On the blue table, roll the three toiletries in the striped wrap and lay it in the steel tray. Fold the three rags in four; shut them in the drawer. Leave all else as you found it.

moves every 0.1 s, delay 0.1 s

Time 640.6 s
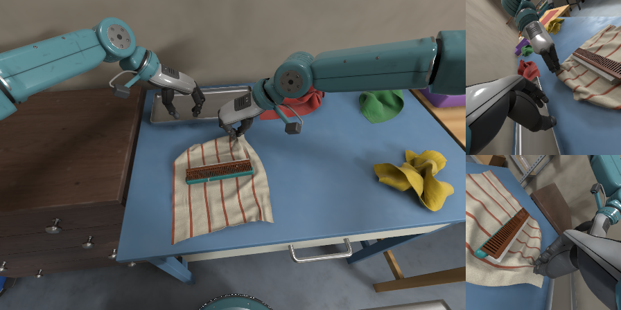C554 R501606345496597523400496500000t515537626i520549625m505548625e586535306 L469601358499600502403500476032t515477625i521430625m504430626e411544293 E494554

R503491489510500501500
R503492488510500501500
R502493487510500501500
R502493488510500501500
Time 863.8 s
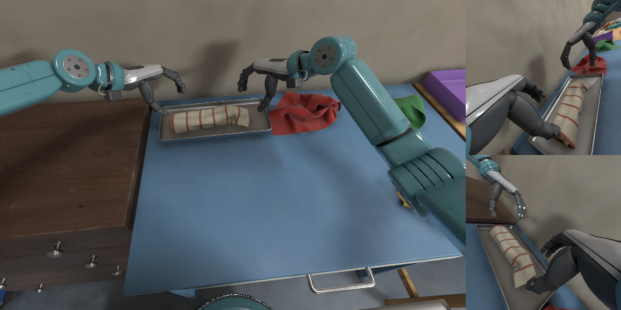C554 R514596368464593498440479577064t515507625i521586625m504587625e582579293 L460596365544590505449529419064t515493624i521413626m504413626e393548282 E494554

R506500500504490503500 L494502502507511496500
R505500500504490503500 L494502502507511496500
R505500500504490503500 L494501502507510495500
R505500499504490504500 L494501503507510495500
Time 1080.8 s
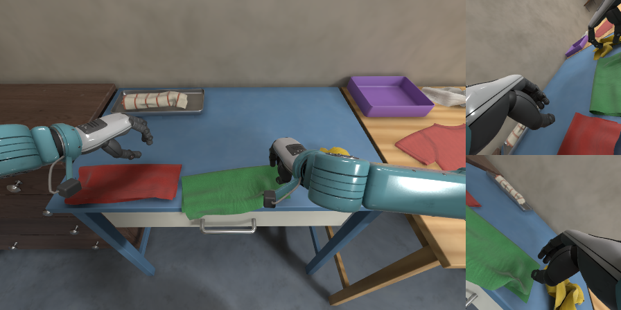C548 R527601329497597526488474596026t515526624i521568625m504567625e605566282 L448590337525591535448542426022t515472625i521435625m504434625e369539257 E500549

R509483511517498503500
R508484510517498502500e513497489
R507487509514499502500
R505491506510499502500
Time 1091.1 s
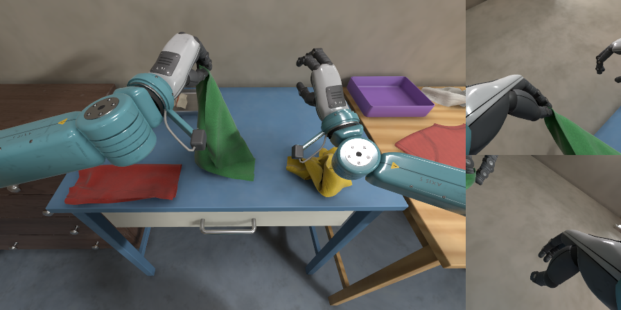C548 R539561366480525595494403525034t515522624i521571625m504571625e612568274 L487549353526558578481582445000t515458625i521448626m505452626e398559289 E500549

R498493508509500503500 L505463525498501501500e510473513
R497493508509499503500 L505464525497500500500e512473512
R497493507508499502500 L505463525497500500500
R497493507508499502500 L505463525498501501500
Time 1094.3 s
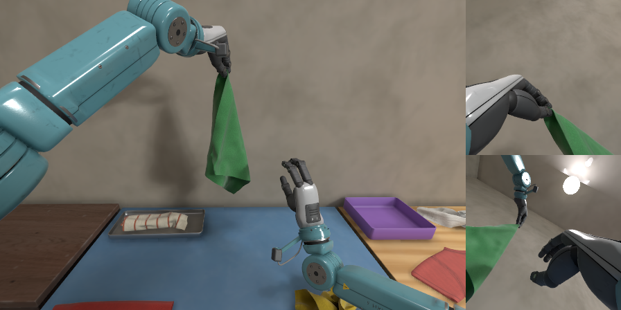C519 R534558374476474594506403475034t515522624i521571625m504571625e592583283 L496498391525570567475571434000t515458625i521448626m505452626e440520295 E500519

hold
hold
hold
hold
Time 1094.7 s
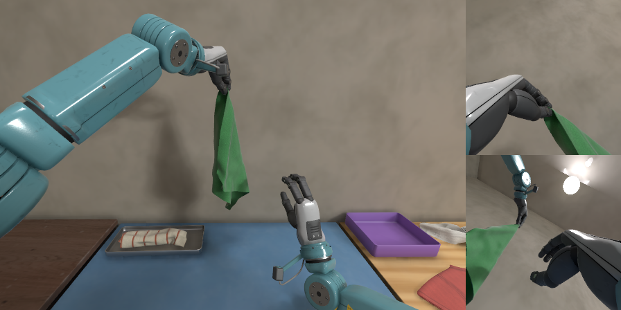C517 R534559374476474594506403475034t515522624i521571625m504571625e592584283 L496499391525570567475571434000t515458625i521448626m505452626e440521295 E500517

hold
hold
hold
hold
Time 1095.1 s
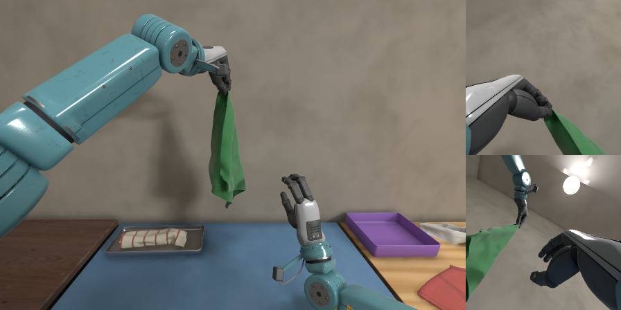C517 R534559374476474594506403475034t515522624i521571625m504571625e592584283 L496499391525570567475571434000t515458625i521448626m505452626e440521295 E500517

hold
hold
hold
hold
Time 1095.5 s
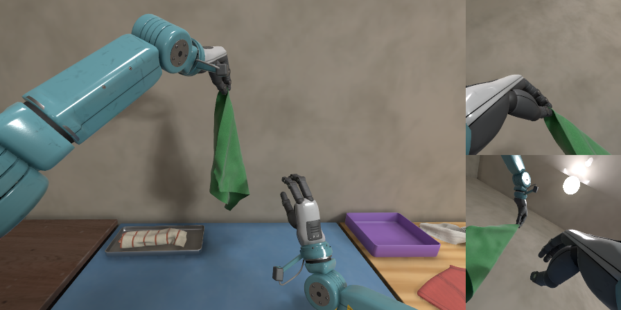C517 R534559374476474594506403475034t515522624i521571625m504571625e592584283 L496499391525570566475571434000t515458625i521448626m505452626e440521295 E500517

hold
hold
hold
hold
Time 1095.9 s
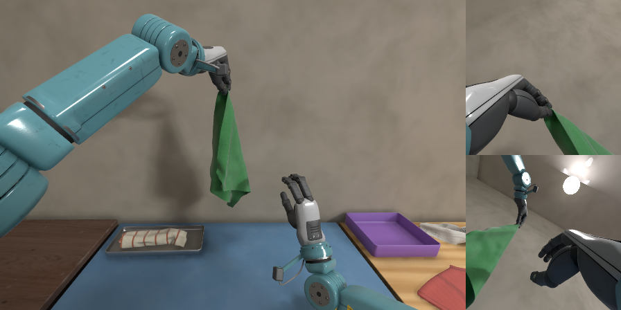C517 R534559374476474594506403475034t515522624i521571625m504571625e592584283 L496499391525570567475571434000t515458625i521448626m505452626e440521295 E500517

hold
hold
hold
hold
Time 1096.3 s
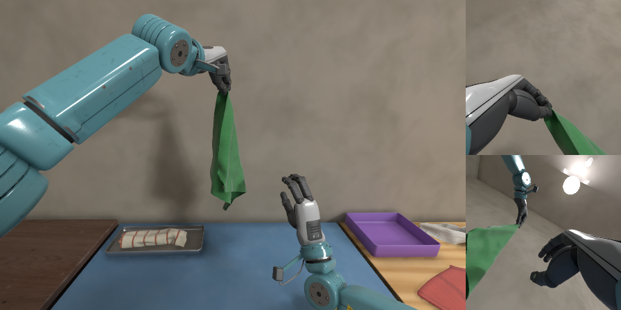C517 R534559374476474594506403475034t515522624i521571625m504571625e592584283 L496499391525570566475571434000t515458625i521448626m505452626e440521295 E500517

hold
hold
hold
hold
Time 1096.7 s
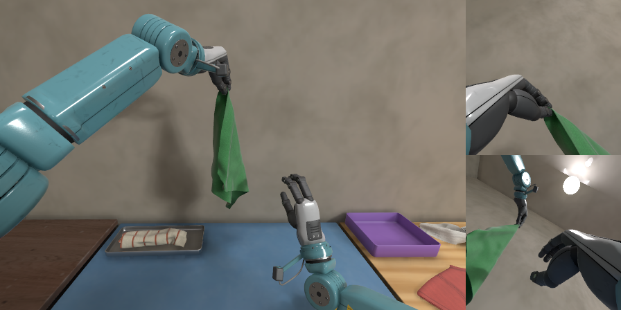C517 R534559374476474594506403475034t515522624i521571625m504571625e592584283 L496499391525570567475571434000t515458625i521448626m505452626e440521295 E500517

hold
hold
hold
hold
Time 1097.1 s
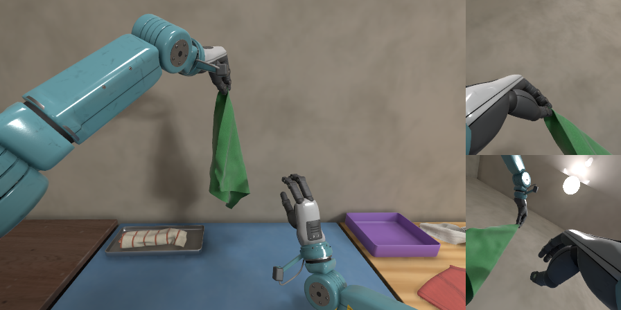C517 R534559374476474594506403475034t515522624i521571625m504571625e592584283 L496499391525570567475571434000t515458625i521448626m505452626e440521295 E500517

hold
hold
hold
hold
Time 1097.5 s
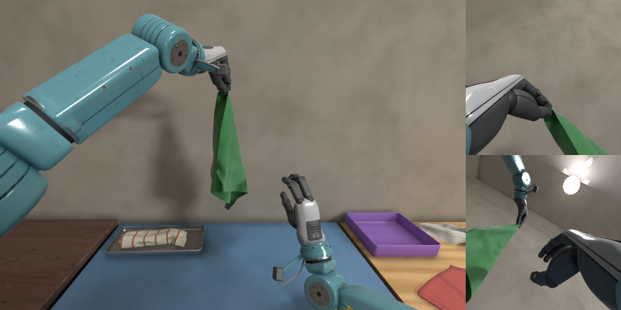C517 R534559374476474594506403475034t515522624i521571625m504571625e592584283 L496499391525570567475571434000t515458625i521448626m505452626e440521295 E500517

hold
hold
R497500499499499503500t500502500i500499500m500499500
R494500497497499507500t500503500
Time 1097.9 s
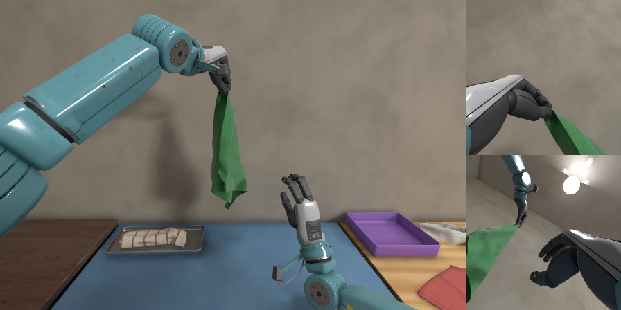C517 R534559374476474594507403475033t515523624i521571625m504571625e592584283 L496499391525570567475571434000t515458625i521448626m505452626e440521295 E500517

R489500495495498512500t501508499i500496500m500498500
R486499493494497515500t500502500i500499500m500499500
R486500493494497516500t500498500
R486500493494498516500
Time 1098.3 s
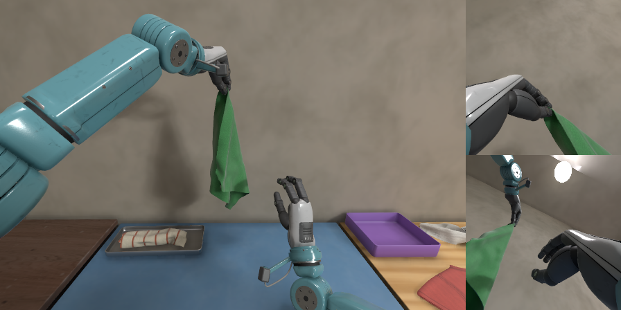C517 R529559372477477595525405483027t516527624i521569625m504570625e588587283 L496499391525570566475571434000t515458625i521448626m505452626e440521295 E500517

R486500493494498516500
R486500493494497516500
R486500493493497516500
R485499493493497516500
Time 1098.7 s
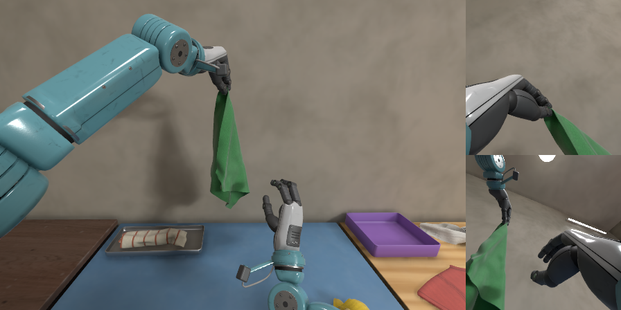C517 R524560369478480596547412493030t515524624i521569625m504570625e581592282 L496499391525570566475571434000t515458625i521448626m505452626e440521295 E500517

R485500493494497516500e481507501
R486500492494497517500
R486500493494497517500
R486499494494498516500
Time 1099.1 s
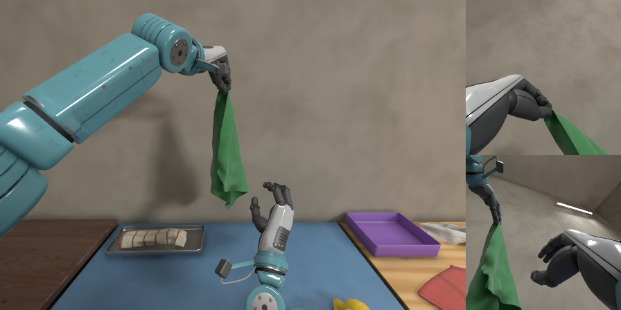C517 R517559366478484596568426503030t515524624i521569625m504570625e573596282 L496499391525570566475571434000t515458625i521448626m505452626e440521295 E500517

R486500497494499516500
R485500499495500517500
R485501501496501517500
R484501502496501517500e468496502
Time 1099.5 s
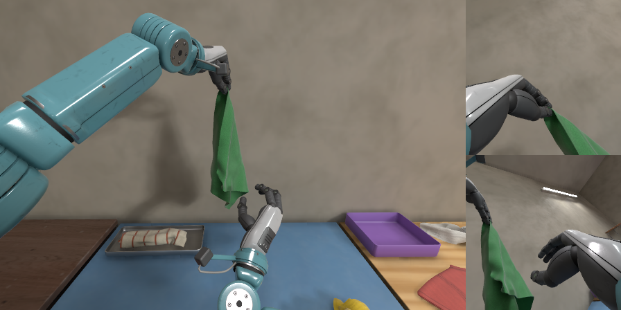C517 R511559365481486597583446509030t515524624i521569625m504570625e561598282 L496499391525570567475571434000t515458625i521448626m505452626e440521295 E500517

R485500503496502517500e471490505
R485499504496502517500e473486507
R485499504496501517500e474484506
R484500503496501517500e475484505
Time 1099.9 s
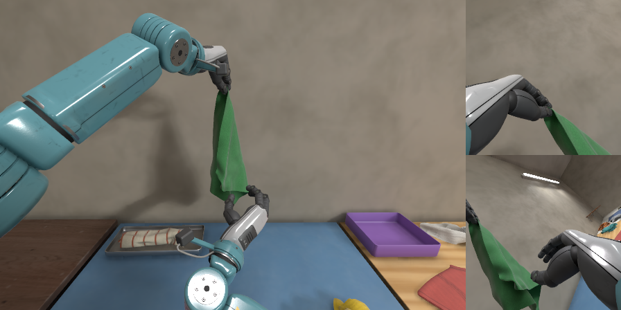C517 R505560366486487598595469509030t515524624i521569625m504570625e549595283 L496499391525570566475571434000t515458625i521448626m505452626e440521295 E500517

R485500503496501517500e476483505
R485500503496501516500e477483504
R488500502496501513500e482485503
R491500501497501510500e487489502
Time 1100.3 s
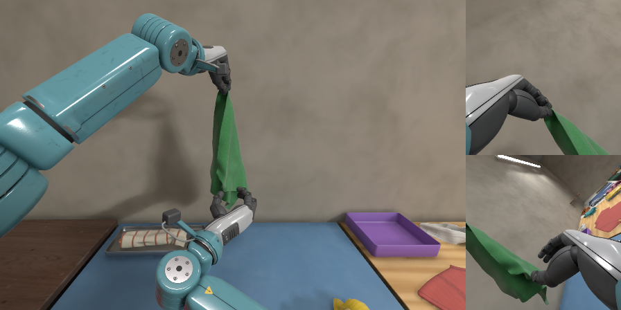C517 R499560368491490599599493509030t515524624i521569625m504570625e539588285 L496499391525570567475571434000t515458625i521448626m505452626e440521295 E500517

Re493494501
hold
hold
R500500500
hold
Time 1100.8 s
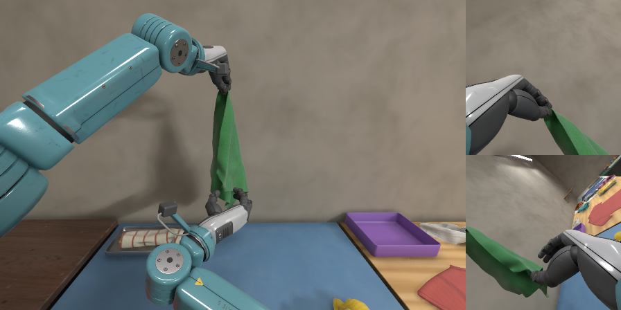C517 R497560368492491599600500508030t515524624i521569625m504570625e535585286 L496499391525570567475571434000t515458625i521448626m505452626e440521295 E500517

hold
hold
hold
R498500502
R496499504e497492503
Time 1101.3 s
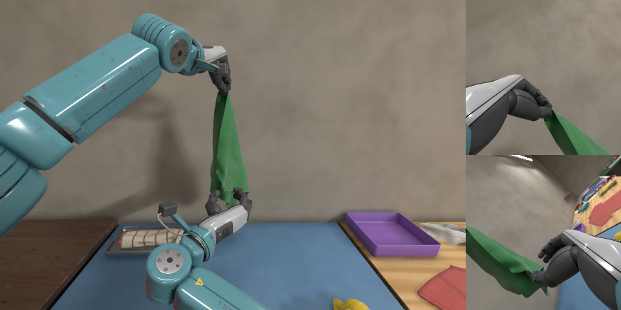C517 R497560368492491599600499508030t515524624i521569625m504570625e535585286 L496499391525570566475571434000t515458625i521448626m505452626e440521295 E500517

R495499508e495488505
R496499512e494486505
R497499514e495485505
R498499515e496484505
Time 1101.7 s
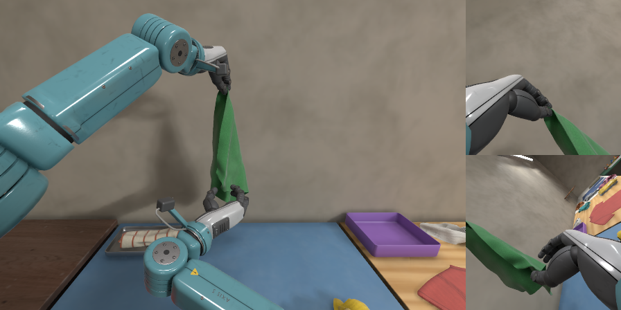C517 R495559372492491599600499508030t515524624i521569625m504570625e533581287 L496499391525570567475571434000t515458625i521448626m505452626e440521295 E500517

R499500513
R500501509
R500500505
hold
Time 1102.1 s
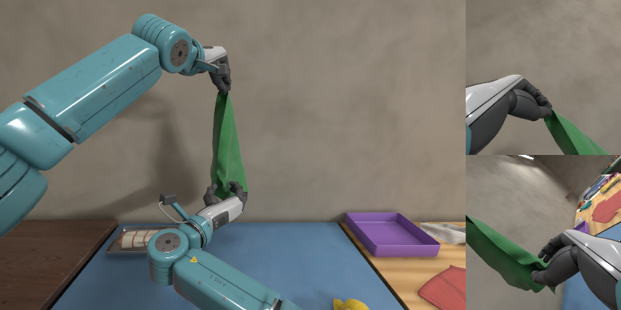C517 R495560377492491599600499508030t515524624i521569625m504570625e531576289 L496499391525570567475571434000t515458625i521448626m505452626e440521295 E500517

hold
hold
Rt500504500i500495500m500495500
hold
Rt500504500i500495500m500495500
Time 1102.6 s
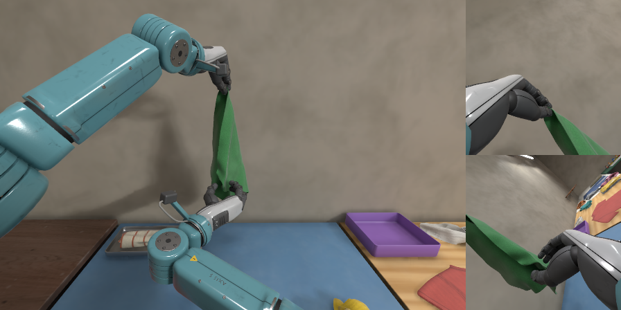C517 R495559377492491599600499508026t515526624i521567625m504567625e531575289 L496499391525570566475571434000t515458625i521448626m505452626e440521295 E500517

Rt500504500i500495500m500495500
Ri500495500m500495500
Rt500503500i500495500m500495500
Rt500503500i500495500m500495500
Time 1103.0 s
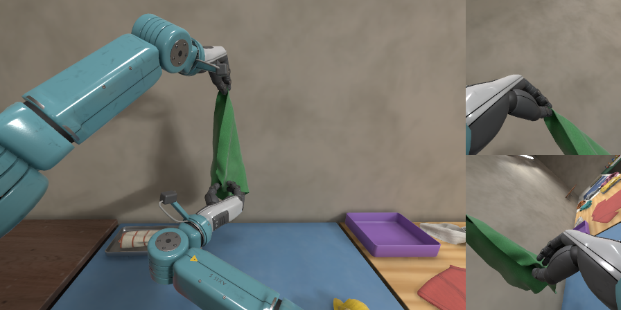C517 R495559377492491599600499508015t515530624i521561625m504561625e531575289 L496499391525570567475571434000t515458625i521448626m505452626e440521295 E500517

Rt500504500i500495500m500495500
Rt500504500i500494500m500495500
Rt499504500i500494500m500495500
Rt499504500i500494500m500495500
